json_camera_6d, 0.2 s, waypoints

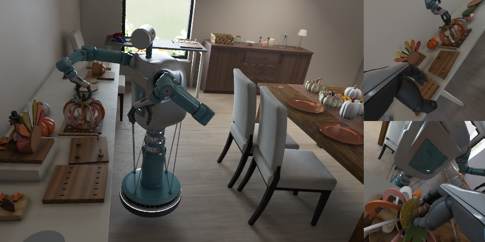R -599 -145 1785, -10 90 43, 99 14 -7, 33, tips 14 23 125, 24 70 125, 6 71 125. L -194 3 1384, -11 89 43, 99 13 -2, 52, tips 15 -13 124, 24 -80 126, 7 -80 126. Base. Camera 907, 11 -89 -43
{"right": {"position": [-0.599, -0.145, 1.785], "rotation": [0.127, -0.415, 0.901, 0.987, 0.143, -0.073], "gripper": 0.033, "thumb": [0.014, 0.023, 0.125], "index": [0.024, 0.070, 0.125], "middle": [0.006, 0.071, 0.125]}, "left": {"position": [-0.194, 0.003, 1.384], "rotation": [0.080, -0.426, 0.901, 0.991, 0.134, -0.025], "gripper": 0.052, "thumb": [0.015, -0.013, 0.124], "index": [0.024, -0.080, 0.126], "middle": [0.007, -0.080, 0.126]}, "base": [0.000, 0.000, 0.000]}

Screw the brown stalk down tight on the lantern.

{"right": {"position": [-0.599, -0.144, 1.785], "rotation": [-0.359, -0.440, 0.823, 0.927, -0.065, 0.369], "gripper": 0.033, "thumb": [0.015, 0.022, 0.124], "index": [0.024, 0.069, 0.125], "middle": [0.006, 0.072, 0.125]}, "left": {"position": [-0.194, 0.003, 1.384], "rotation": [0.080, -0.427, 0.901, 0.991, 0.135, -0.025], "gripper": 0.053, "thumb": [0.015, -0.013, 0.124], "index": [0.024, -0.080, 0.126], "middle": [0.007, -0.080, 0.126]}, "base": [0.000, 0.000, 0.000]}
